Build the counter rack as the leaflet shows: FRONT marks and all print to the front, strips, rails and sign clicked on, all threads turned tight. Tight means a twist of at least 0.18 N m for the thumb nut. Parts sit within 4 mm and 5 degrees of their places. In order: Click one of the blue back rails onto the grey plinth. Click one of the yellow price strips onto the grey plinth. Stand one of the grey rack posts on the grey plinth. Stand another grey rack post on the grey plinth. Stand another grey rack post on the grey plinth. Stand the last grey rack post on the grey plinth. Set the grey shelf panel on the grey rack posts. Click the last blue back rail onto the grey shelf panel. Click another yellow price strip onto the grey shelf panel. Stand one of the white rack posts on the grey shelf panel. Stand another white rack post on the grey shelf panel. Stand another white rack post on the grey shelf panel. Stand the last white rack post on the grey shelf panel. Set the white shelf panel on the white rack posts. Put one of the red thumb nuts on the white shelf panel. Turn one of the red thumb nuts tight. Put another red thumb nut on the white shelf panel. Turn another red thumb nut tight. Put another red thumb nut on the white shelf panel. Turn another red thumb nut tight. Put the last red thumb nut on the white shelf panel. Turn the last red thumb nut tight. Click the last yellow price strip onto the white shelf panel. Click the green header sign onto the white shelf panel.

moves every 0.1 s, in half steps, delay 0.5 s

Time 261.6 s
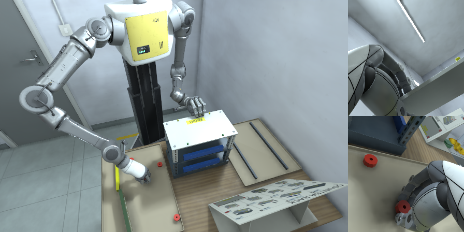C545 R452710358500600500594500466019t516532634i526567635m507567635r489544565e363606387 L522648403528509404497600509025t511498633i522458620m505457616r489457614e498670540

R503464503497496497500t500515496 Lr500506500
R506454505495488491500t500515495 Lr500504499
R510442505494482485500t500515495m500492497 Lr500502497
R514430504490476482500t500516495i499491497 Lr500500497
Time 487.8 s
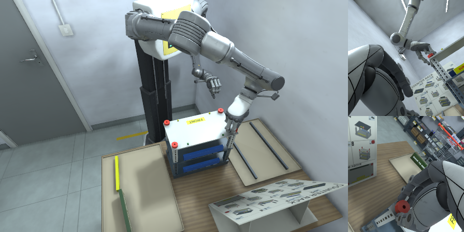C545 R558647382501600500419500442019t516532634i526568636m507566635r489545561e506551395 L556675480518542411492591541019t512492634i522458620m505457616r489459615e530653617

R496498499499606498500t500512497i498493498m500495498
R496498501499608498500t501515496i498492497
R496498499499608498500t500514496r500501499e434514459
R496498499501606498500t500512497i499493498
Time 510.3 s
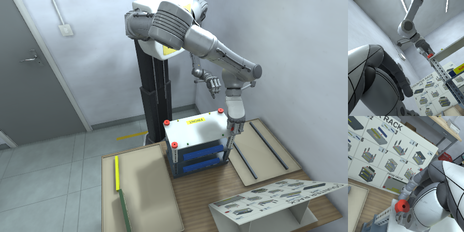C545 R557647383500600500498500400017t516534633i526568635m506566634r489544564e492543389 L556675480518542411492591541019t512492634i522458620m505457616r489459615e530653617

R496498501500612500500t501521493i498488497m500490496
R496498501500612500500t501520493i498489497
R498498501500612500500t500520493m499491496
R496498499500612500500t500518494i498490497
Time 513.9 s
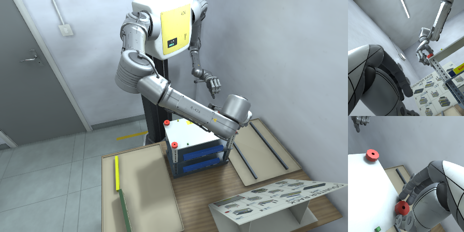C545 R558646382500600500559500581030t515528634i526574635m507574635r489546562e464570376 L556675479518542411492591541019t512492634i522458620m505457616r489459615e530652617

R499498504496398501500
R497498503496396501500
R499496502497406503500
R498496501495442504500
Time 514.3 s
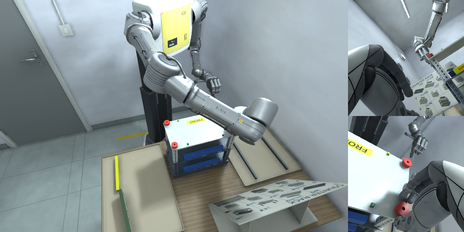C545 R558647382501600501488499599033t515527634i526575635m507575635r489544570e484575381 L556675480518542411492591541019t512492634i522458620m505457616r489459615e530652617

R498498501496478501500
hold
R495498497498500501500
Rt500503500i500498500m500498500
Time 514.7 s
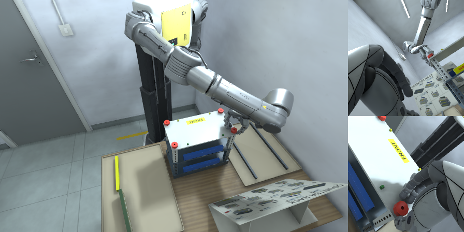C545 R558647383502600501424500565033t515527634i526575635m507575635r489543571e501574389 L556675480518542411492591541019t512492634i522458620m505457616r489459615e530652617

R498498501t501505500i500495500m500495500
R500498500t501505500m500495500
Rt501505500i500495500m500495500
Rt501504500i500495500m500495500
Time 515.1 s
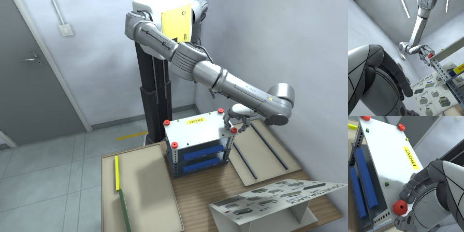C545 R558647383501600500414500551033t515527634i526575635m507575635r489543571e505571391 L556675480518542411492591541019t512492634i522458620m505457616r489459615e530652617

R496500501t500502500i500498500m500495500
Rt500499500i500501500m500498500
Rt501514496i499493498m499495498r500500499
R496500501500498500500t503526491i498487496m499490495r500500497
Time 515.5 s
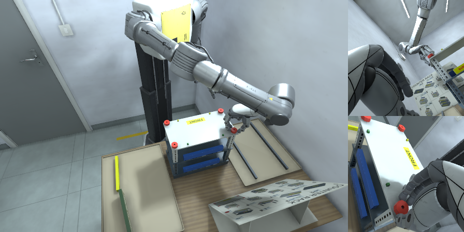C545 R558646382500600500414500552023t515531634i526571635m507570635r489543571e505571392 L556675480518542411492591541019t512492634i522458620m505457616r489459615e530652617

R494498500500490500500t503526491
R491498498500480500500t502525491r500500497
R489498499500476500500t502526491i498487496m500490496r500500497
R489498499500474500500t503527489i498486495m500489495r500500497
R489498499500474500500t503531488i498485495m500488495r500500497
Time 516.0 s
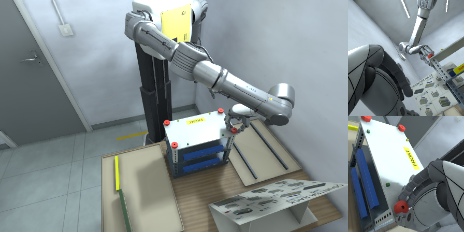C545 R558647382500600500414500552018t516533634i526569635m507566635r489543570e505571392 L556675480518542411492591541019t512492634i522458620m505457616r489459615e530652617

R489498499500472500500t504534485i497484494m499487494r500501497e506484505
R491498498498464501500t504534485r500501497e506478507
R491500498498460501500t504535485r500501497e506480507
R491504498500474500500t503534486r500501498
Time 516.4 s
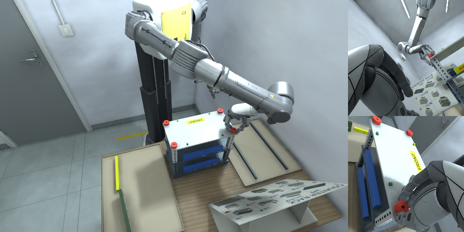C545 R558647382500600500408500539017t516534634i526568635m507565635r489544566e505570392 L556675480518542411492591541019t512492634i522458620m505457616r489459615e530652617

R491506498t503534485
R493506498500506500500t503534485r500502499
R493506496500520500500t503534486
R493506496500544500500t503534486m500489495
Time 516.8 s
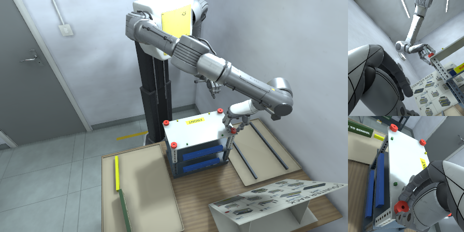C545 R557647382500600500401501517016t516534634i525568635m506564634r489544562e506566392 L556675480518542411492591541019t512492634i522458620m505457616r489459615e530653617

R493506496500564500500t503534486
R491506498501574502500t503534486
R491506497501574502500t503534486
R491506497500574500500t503534486
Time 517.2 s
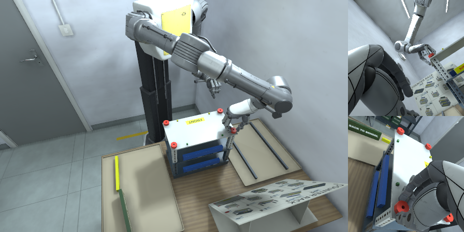C545 R557647382501600500401501513016t516534634i525567635m506564634r489546560e506565393 L556675480518542411492591541019t512492634i522458620m505457616r489459615e530653617

R491506497500576500500t503534486
R491506497502576499500t502534486
R491506497502570499500t502534486
R489506497500544500500t502534486
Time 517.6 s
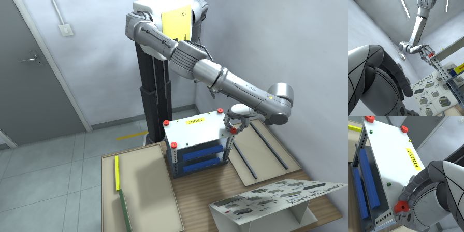C545 R557647382500600499416500554016t516533634i525567635m506564634r489547560e504570391 L556675480518542411492591541019t512492634i522458620m505457616r489459615e530653617

Rt502534486
Rt502534486
R491506498t502534486
R491504498500506500500t502534486
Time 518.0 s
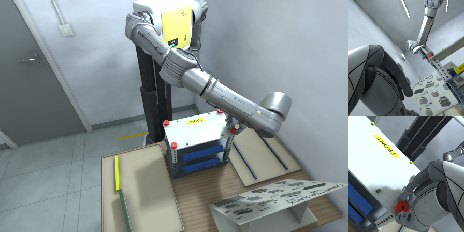C545 R557647382500600500455500589016t516534634i525567635m506565635r489547560e497574387 L556675480518542411492591541019t512492634i522458620m505457616r489459615e530653617

R498504499500518500500t502534486
R502504501500536500500t502534486
R501504502500560500500t501534485m500488494
R496504501502570499500t501534485
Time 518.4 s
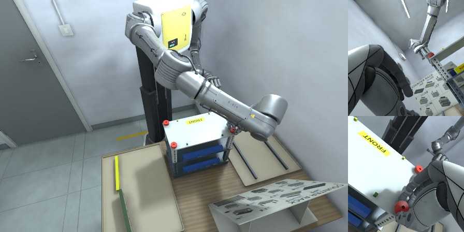C545 R557647382500600499466501594016t516534634i525567635m506565635r489547560e493575385 L556675480518542411492591541019t512492634i522458620m505457616r489459615e530653617

R494502500502548499500t501534485e458494483
Rt501533486
R499502502500506500500t501533486m499487494
Rt501533486
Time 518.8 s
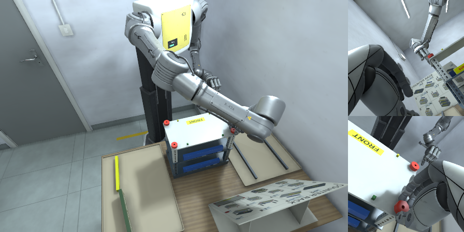C545 R558647382500600499483501599016t516534634i525568635m506565635r489547560e490575384 L556675480518542411492591541019t512492634i522458620m505457616r489459615e530653617

Rt501533486
R494502502500504500500t501533486
R496502501500516500500t501533486
R496502501500536500500t501533486
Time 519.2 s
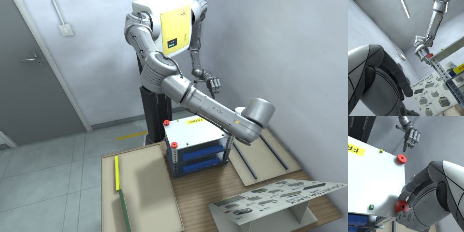C545 R558647382500600500510500599016t516534634i525568635m507566635r489547560e482574380 L556675480518542411492591541019t512492634i522458620m505457616r489459615e530653617

R494504502500560500500t500533486
R494502502500570500500t500533486
R494502502502550499500t500533486
Rt500533486
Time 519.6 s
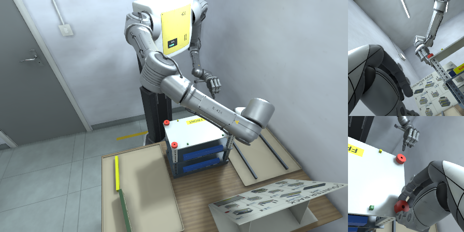C545 R558647382500600500513500599016t516534634i525568635m506565634r489547560e481574380 L556675480518542411492591541019t512492634i522458620m505457616r489459615e530653617

Rt500533486
Rt500533486
Rt500533486
R497502503500510500500t500533486
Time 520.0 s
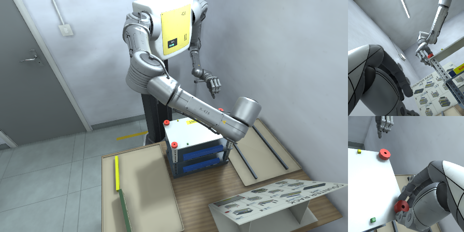C545 R558647382499600499550501587016t516534634i525568635m506566634r489547560e471572377 L556675480518542411492591541019t512492634i522458620m505457616r489459615e530653617

R497502503500524500500t500533486
R494502502498546501500t500533486
R494502502498570501500t500533486
R495502504500566500500t499533486
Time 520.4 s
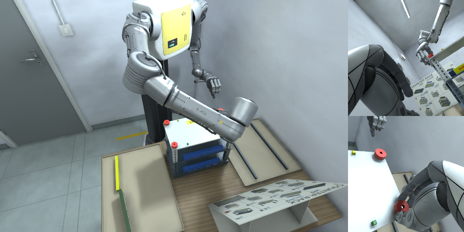C545 R558647382500600500553500585016t516534634i526568635m506566634r489547560e469572377 L556675480518542411492591541019t512492634i522458620m505457616r489459615e530653617

R495502504501536498500t499533486
Rt499533486
R499502502500504500500t499533486
Rt499533486
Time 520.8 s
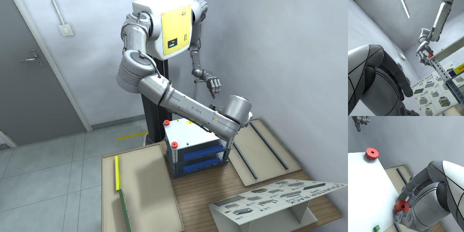C545 R558647381499600499571501571016t516534634i526568635m506566635r489547560e465570376 L556675480518542411492591541019t512492634i522458620m505457616r489459615e530653617

Rt499533486
R495502504500508500500t499533486
R495502506500516500500t499533486
R495502506500526500500t499533486
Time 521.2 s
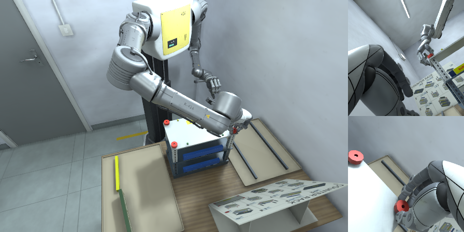C545 R558647381500600500584500553016t516534634i526568635m506566635r489547560e459567375 L556675480518542411492591541019t512492634i522458620m505457616r489459615e530653617

R495502506500538500500t499533486
R495502504500536500500t499533486
R495502506502522499500t498532486i497481494m500490496
Rt498531486i496480493
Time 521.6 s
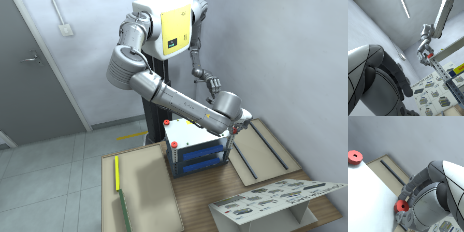C545 R558647381500600500586500551016t516534634i526568635m506566635r489547560e459567375 L556675480518542411492591541019t512492634i522458620m505457616r489459615e530653617

Rt498531486
Rt498530487
Rt498516495i497489497m500495498
R498500507t500499500i501500500m500499500
